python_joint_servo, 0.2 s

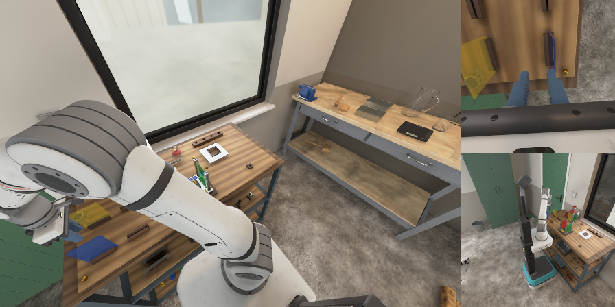R joints -50 28 96 0 55 138, 410 422 174, 0 0 -100, -100 -5 0, 25. Torso joints 532. Base. Camera -8 105 707, 60 -39 -70, -55 -83 0
arm.servo_j([-0.880, 0.492, 1.682, -0.005, 0.966, 2.403])
arm.gripper.move(0.025)
torso.move(0.532)
base.move(0.000, 0.000, 0.000)

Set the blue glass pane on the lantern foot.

arm.servo_j([-0.885, 0.488, 1.692, -0.006, 0.960, 2.407])
base.move(0.000, 0.000, -0.001)
